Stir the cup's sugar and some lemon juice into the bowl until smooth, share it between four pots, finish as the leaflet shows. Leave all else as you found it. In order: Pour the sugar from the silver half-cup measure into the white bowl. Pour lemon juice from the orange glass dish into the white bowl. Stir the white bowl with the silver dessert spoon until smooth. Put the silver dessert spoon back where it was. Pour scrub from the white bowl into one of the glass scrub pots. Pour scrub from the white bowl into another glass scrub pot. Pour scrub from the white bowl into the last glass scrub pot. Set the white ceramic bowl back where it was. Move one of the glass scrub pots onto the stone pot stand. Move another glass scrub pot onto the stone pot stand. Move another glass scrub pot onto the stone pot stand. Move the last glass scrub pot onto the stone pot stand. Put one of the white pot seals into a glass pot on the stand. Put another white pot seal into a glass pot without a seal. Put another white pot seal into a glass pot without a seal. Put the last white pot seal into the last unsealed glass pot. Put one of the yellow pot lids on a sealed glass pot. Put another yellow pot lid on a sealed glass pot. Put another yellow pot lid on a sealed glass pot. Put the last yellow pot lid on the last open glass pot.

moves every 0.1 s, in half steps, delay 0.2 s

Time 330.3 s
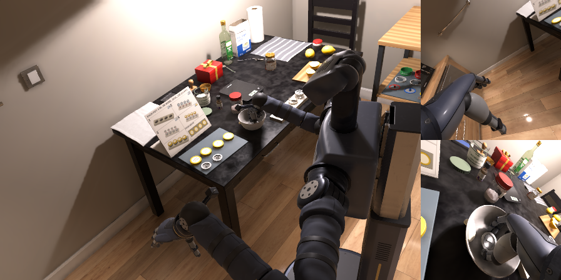C539 R518781622500600500483500598045t515518624i524578625m506578625r490540565l479539559e592757565 L453716399500600500586500449096t515512623i521394624m504394625r487393622l472396602e527683329

R498452501
R497440503
R496436501
R503440503
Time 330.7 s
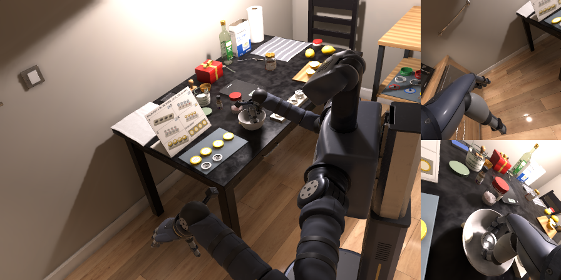C539 R518773622499600500483500598044t515518624i524576625m506577625r490540564l479539558e590754568 L453716399500600500586500449096t515512623i521394624m504394625r487393622l472396602e527683329

R525452518500498500500
R550468532500496500500
R569486544499494498500
R580496551500492500500
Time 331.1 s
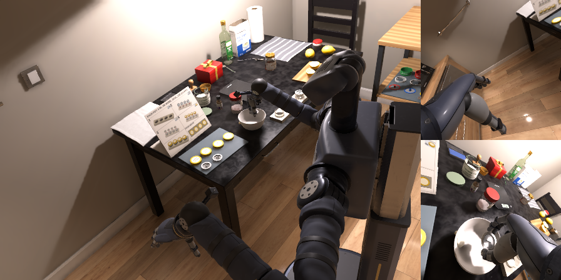C539 R521761625499600500482500598044t515518624i524576625m506577625r490540564l479539558e592751572 L452716399500600500586500449096t515512623i521394624m504394625r487393622l472396602e527683329

R582500553500492500500
R582502553500494500500
R582502553502494499500
R582502553502494499500
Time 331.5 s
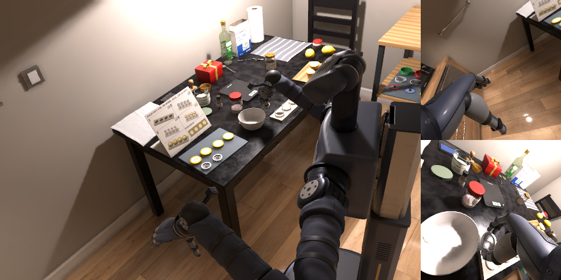C539 R538760636500600500476500597044t515518624i524576625m506577625r490540564l479539558e605749572 L453716399500600500586500448096t515512623i521394624m504394625r487393622l472396602e527683329

R582500551500492500500
R582502551500492500500
R582502553502494499500
R580504551502494499500
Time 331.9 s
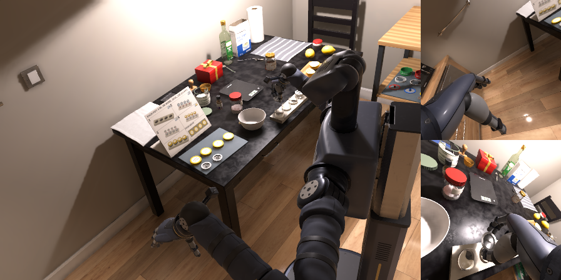C539 R554760646499600500472500596044t515518624i524576625m506577625r490540564l479539558e612747571 L453716399500600500586500449096t515512623i521394624m504394625r487393622l472396602e527683329

R565516541499494498500
R545530528499496498500
R523534515
R507530504
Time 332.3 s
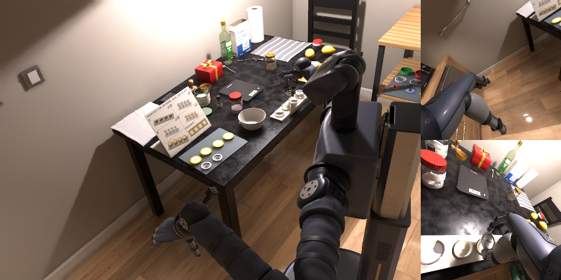C539 R572763657500600500466500594044t515518624i524576625m506577625r490540564l479539558e619745571 L453716399500600500586500449096t515512623i521394624m504394625r487393622l472396602e527683329

R500518500
hold
hold
hold
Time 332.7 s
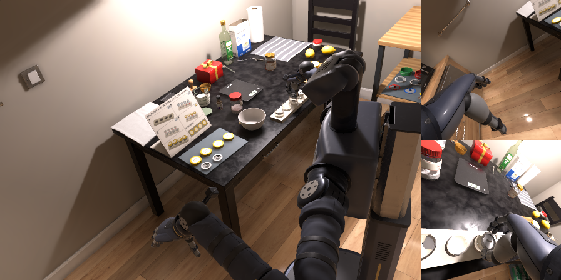C539 R573768658500600500466500594044t515518624i524576625m506577625r490540564l479539558e619747570 L453716399500600500586500449096t515512623i521394624m504394625r487393622l472396602e527683329

R497504497496500499500
R495506497489500497500
R496506499486500495500
R498506501489500497500
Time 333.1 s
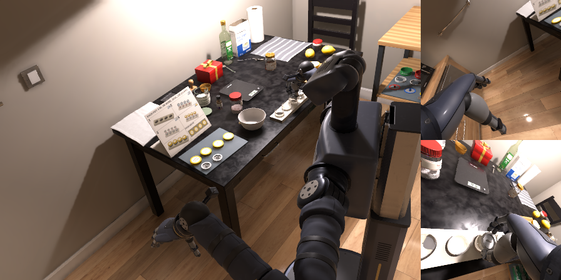C539 R573769658500600499466501594044t515518624i524576625m506577625r490540564l479539558e618746570 L453716399500600500586500449096t515512623i521394624m504394625r487393622l472396602e527683329

hold
R501502502
R499500502
R499500504502500499500
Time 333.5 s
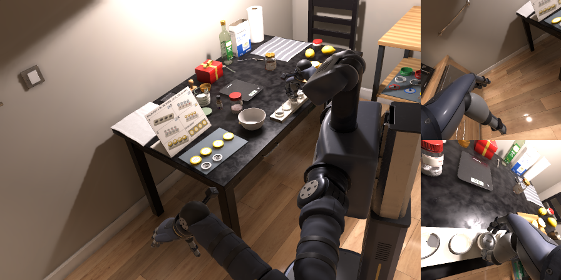C539 R573770657503600491466509594044t515518624i524576625m506577625r490540564l479539558e617744573 L453716399500600500586500449096t515512623i521394624m504394625r487393622l472396602e527683329

R499504502507500502500e509504494
R499506498512500505500
R503506495512500505500
R503504495509500504500
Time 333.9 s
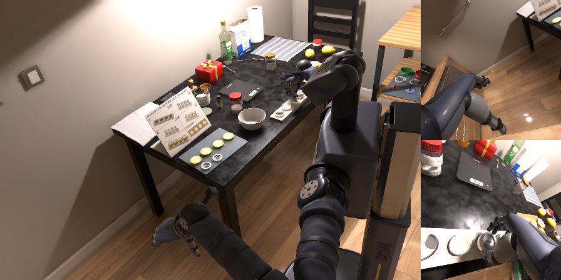C539 R572771658502600495466506594044t515518624i524576625m506577625r490540564l479539558e618745571 L452716399500600500586500449096t515512623i521394624m504394625r487393622l472396602e527683329

R501504498
Rt500501500m500499500
hold
hold
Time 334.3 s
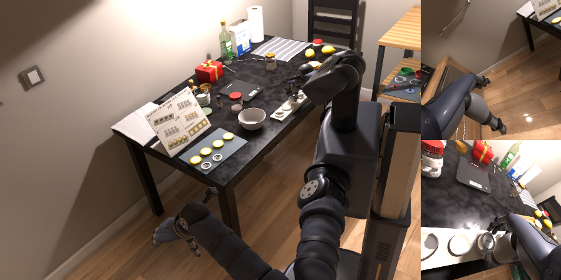C539 R573771657499600500466500594043t515519624i524576625m506577625r490540564l479539558e619747569 L453716399500600500586500449096t515512623i521394624m504394625r487393622l472396602e527683329

hold
R500500500t500499500m500501500
Rt500498500i500502500m500502500
Rt500497500i500503500m500503500
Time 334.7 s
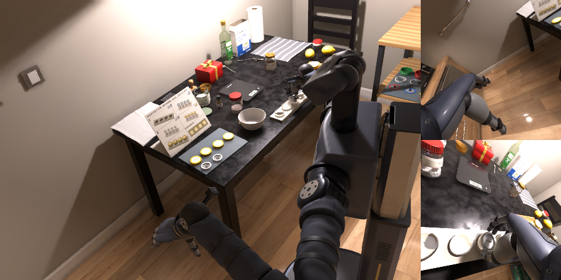C539 R573771657500600500466500594043t515519624i524576625m506577625r490540564l479539558e619747569 L453716399500600500586500449096t515512623i521394624m504394625r487393622l472396602e527683329

Rt500496500i500505500m500504500
Rt500494500i500505500m500504500r500500501l500500501
R500498500
Rt500496500r500500502
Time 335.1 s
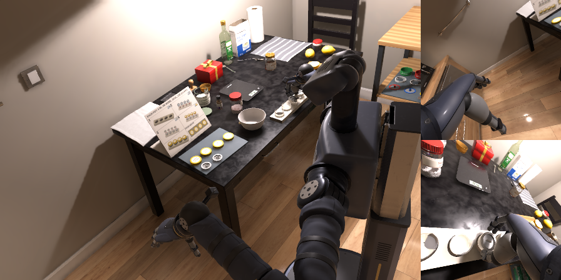C539 R573771657500600500466500594048t515516624i524579625m506580625r490540564l479539558e619747569 L453716399500600500586500449096t515512623i521394624m504394625r487393622l472396602e527683329

Rl500500501
hold
hold
Rl501500500
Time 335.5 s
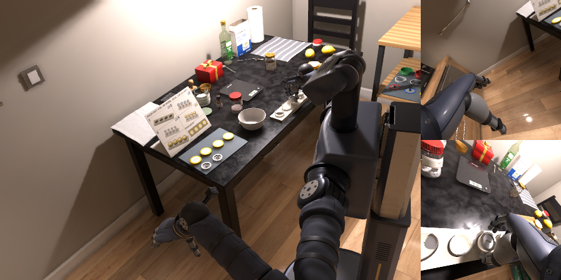C539 R573771657500600500466500594057t515511624i524583625m506582625r490540566l478539559e619747569 L453716399500600500586500449096t515512623i521394624m504394625r487393622l472396602e527683329

R500494500
R500484500
R499474498
R500466500
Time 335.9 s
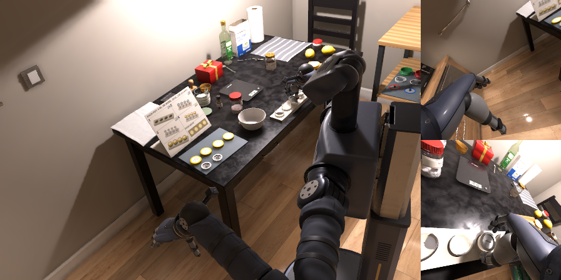C539 R573771658500600500466500594057t515511624i524583625m506582625r490540566l479539559e619747569 L453716399500600500586500449096t515512623i521394624m504394625r487393622l472396602e527683329

R500464500
R500470500
R500482500
hold
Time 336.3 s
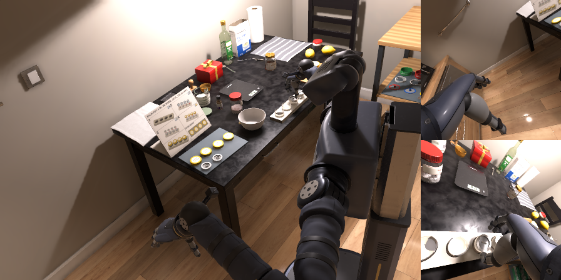C539 R573764657500600500466500594057t515511624i524583625m506582625r490540566l479539559e619745571 L453716399500600500586500449096t515512623i521394624m504394625r487393622l472396602e527683329

hold
hold
R480498480
R458496459500502500500
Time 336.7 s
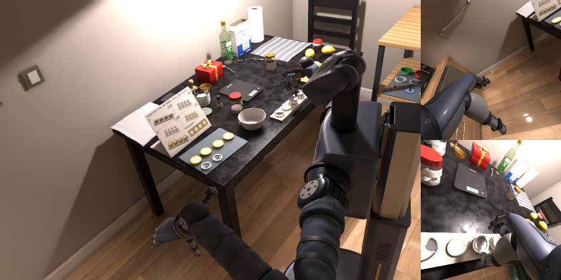C539 R572762657500600500466500594057t515511624i524583625m506582625r490540566l479539559e619744572 L453716399500600500586500449096t515512623i521394624m504394625r487393622l472396602e527683329

R437496442
R426496431500504500500
R420494426500504500500
R420494426500504500500
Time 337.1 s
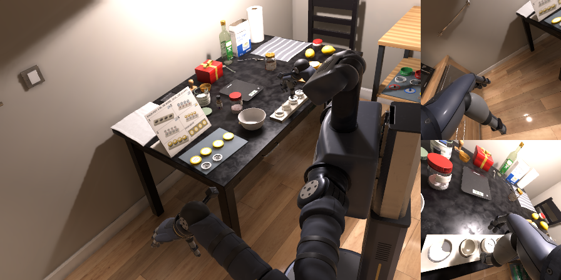C539 R564761650500600500467500594057t515511624i524583625m506582625r490540566l479539559e618747570 L453716399500600500586500449096t515512623i521394624m504394625r487393622l472396602e527683329

R421494428500504500500
R421494428498504501500
R420496426498504501500
R420496426
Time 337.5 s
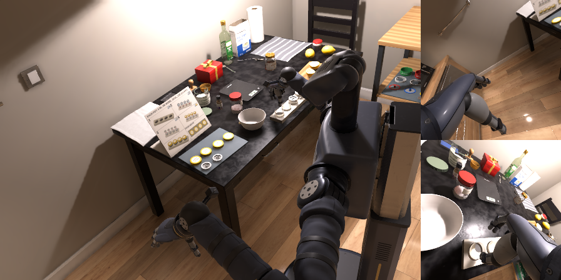C539 R545760632500600501471499596057t515511624i524583625m506582625r490540566l479539559e610751569 L453716399500600500586500449096t515512623i521394624m504394625r487393622l472396602e527683329

R419498426500502500500
R419498426498504501500e438506502
R420500426498504501500
R420502426500504500500
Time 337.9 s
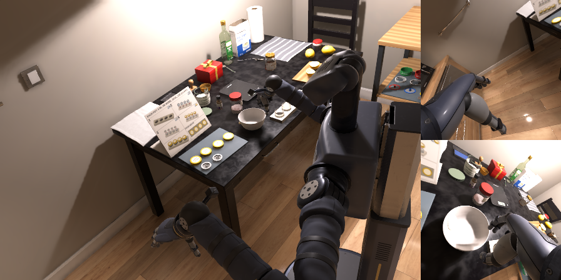C539 R529759618500600501473499596057t515511624i524583625m506582625r490540566l479539559e601753569 L453716399500600500586500449096t515512623i521394624m504394625r487393622l472396602e527683329

R420504426
R421508428498502501500
R423514427498504501500
R423518427500504500500
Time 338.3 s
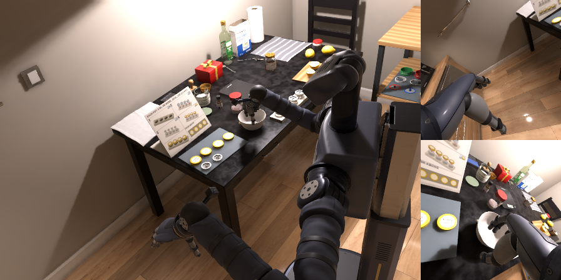C539 R512759602500600501476499597057t515511624i524583625m506582625r490540566l479539559e585754567 L453716399500600500586500449096t515512623i521394624m504394625r487393622l472396602e527683329

R421522428500504500500
R423524427
R423524427500504500500e434500460
R423522427500504500500
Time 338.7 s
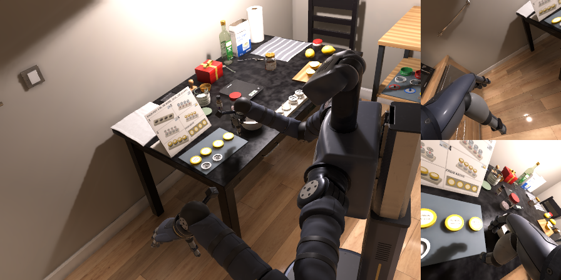C539 R495763586500600500479500598057t515511624i524583625m506582625r490540566l479539559e569757560 L453716399500600500586500449096t515512623i521394624m504394625r487393622l472396602e527683329

R423522429500504500500
R426524433
R451526455
R478526479499502502500
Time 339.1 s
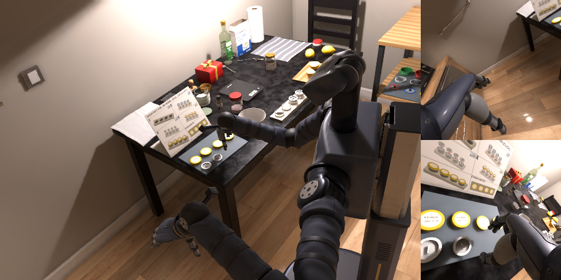C539 R478768571501600500482500598057t515511624i524583625m506582625r490540566l479539559e554756550 L453716399500600500586500449096t515512623i521394624m504394625r487393622l472396602e527683329

R497518495
R501506502500500500500
R501500502
hold
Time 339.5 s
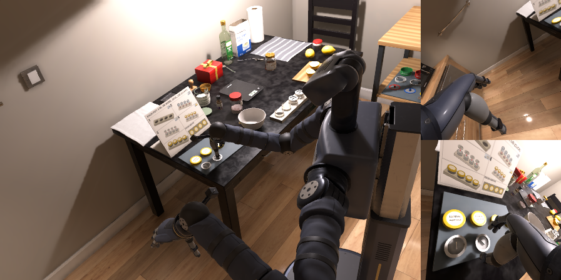C539 R471773564500600500483500599057t515511624i524583625m506582625r490540566l479539559e549756544 L453716399500600500586500449096t515512623i521394624m504394625r487393622l472396602e527683329

R502502499
R502508499
R501514502499500502500
R500522500
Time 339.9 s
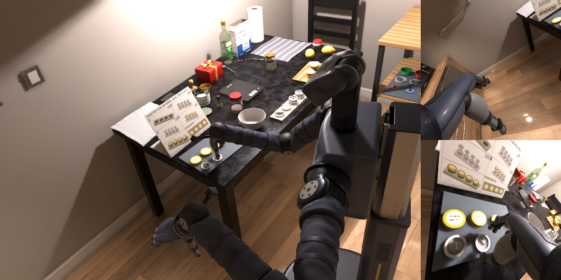C539 R471773564501600500483500598057t515511624i524583625m506582625r490540566l479539559e549756544 L452716399500600500586500449096t515512623i521394624m504394625r487393622l472396602e527683329

R500528500
R500524500
R500516500
R502508499
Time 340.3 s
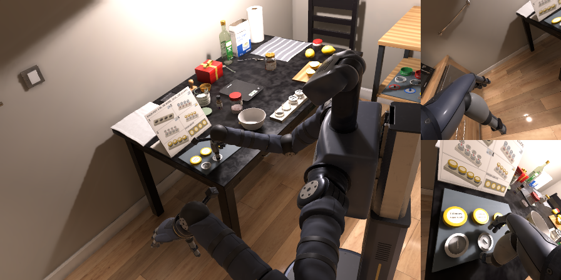C539 R471778564500600500483500598057t515511624i524583625m506582625r490540566l479539559e551758544 L453716399500600500586500449096t515512623i521394624m504394625r487393622l472396602e527683329

R502504499
hold
hold
Rt500509500i500492500m500492500
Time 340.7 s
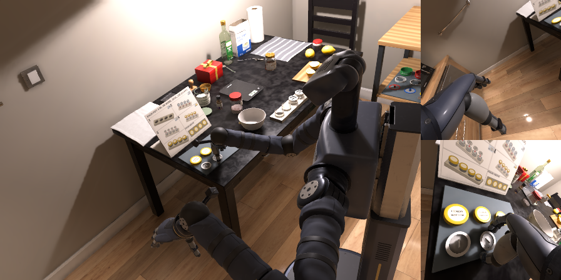C539 R471780564500600500483500598057t515511624i524583625m506583625r490540566l479539559e552758543 L453716399500600500586500449096t515512623i521394624m504394625r487393622l472396602e527683329

Rt500512500i500488500m500488500
Rt500512500i500488500m500488500
Rt500501500i500500499m500501500
Ri500502500r500500499l500500499
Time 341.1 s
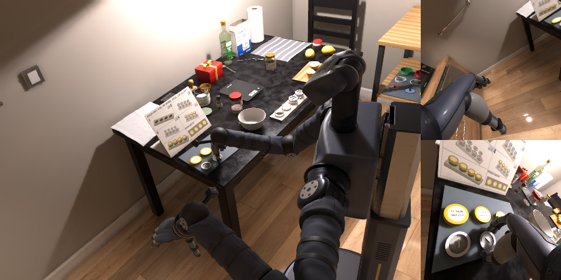C539 R471780564500600500483500598042t515518625i524575626m506575625r490540566l479539559e552758543 L453716399500600500586500449096t515512623i521394624m504394625r487393622l472396602e527683329

hold
Rt500502500i500499500m500499500r500501498
hold
R503490503
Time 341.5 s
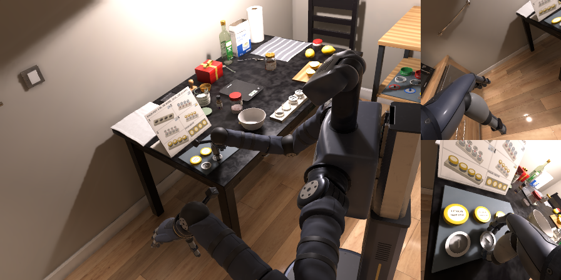C539 R471780564500600500483500598044t515518624i524577626m506577625r490540565l479539559e552758543 L453716399500600500586500449096t515512623i521394624m504394625r487393622l472396602e527683329

R508472508l500500499
R528460526500498500500e514492529
R554460550500496500500
R574464567500496500500
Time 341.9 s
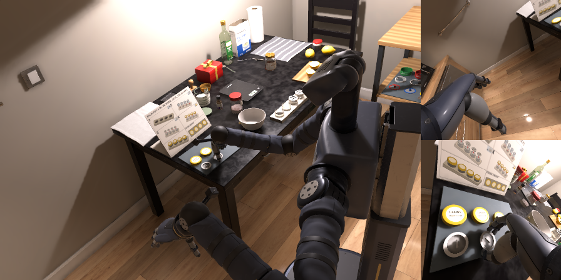C539 R472778565500600500483500599043t515518625i524576625m506576625r490541564l479539558e552758544 L452716399500600500586500449096t515512623i521394624m504394625r487393622l472396602e527683329

R581466572500496500500
R581466572500496500500
R579466570499496498500
R579466570499496498500e567488549
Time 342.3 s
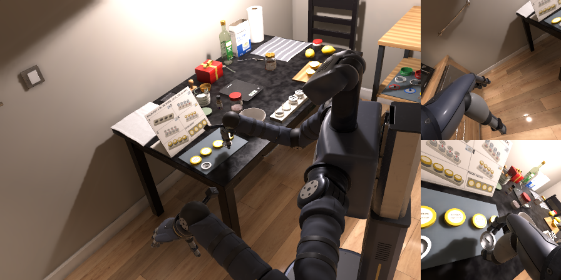C539 R486769578499600500480500598043t515518625i524576625m506576625r490541564l479539558e563758554 L453716399500600500586500448096t515512623i521394624m504394625r487393622l472396602e527683329

R579468572500496500500e570484548
R579470572500496500500
R581476572500496500500
R583486573499496498500
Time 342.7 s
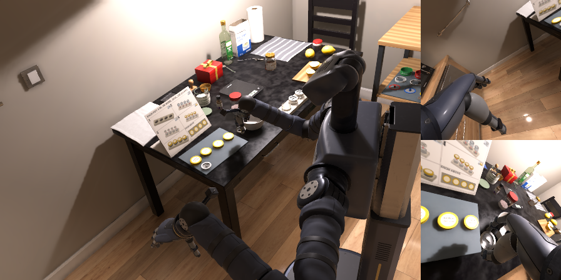C539 R503762593500600500477500597043t515518625i524576625m506576625r490541564l479539558e578756564 L452716399500600500586500449096t515512623i521394624m504394625r487393622l472396602e527683329

R584496575499496498500
R582500576500496500500
R581502574502496499500
R583506573502496499500
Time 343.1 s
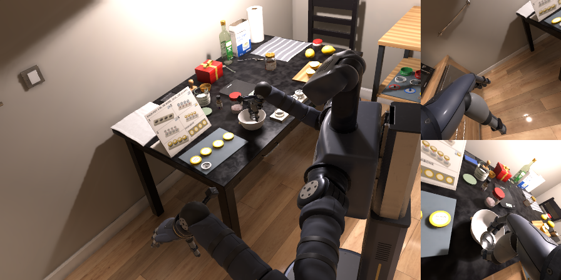C539 R524759611500600499473501596043t515518625i524576625m506576625r490541564l479539558e599752570 L453716399500600500586500449096t515512623i521394624m504394625r487393622l472396602e527683329

R583510573500496500500
R582514576500496500500
R581518574502496499500
R581522574502496499500
